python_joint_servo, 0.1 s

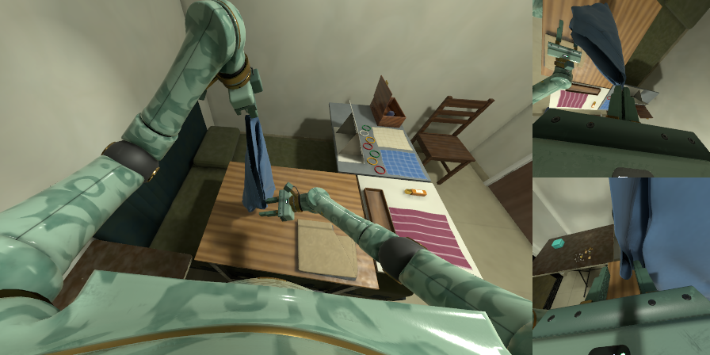R joints 33 11 -59 50 130 -57 -86, 415 49 1137, 0 91 -42, 100 0 0, 42. L joints 63 14 -40 99 103 -144 -148, 514 82 1495, 39 -18 -90, 91 24 35, 2. Torso joints 738. Base. Camera 85 7 1768, 61 6 -79, 9 -100 0
right.servo_j([0.572, 0.184, -1.036, 0.879, 2.263, -0.996, -1.508])
right.gripper.move(0.042)
left.servo_j([1.096, 0.252, -0.693, 1.727, 1.797, -2.505, -2.589])
left.gripper.move(0.002)
torso.move(0.738)
base.move(0.000, 0.000, 0.000)

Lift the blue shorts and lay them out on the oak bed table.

right.servo_j([0.572, 0.184, -1.036, 0.880, 2.263, -0.996, -1.507])
left.servo_j([1.097, 0.253, -0.694, 1.729, 1.798, -2.506, -2.587])
left.gripper.move(0.001)
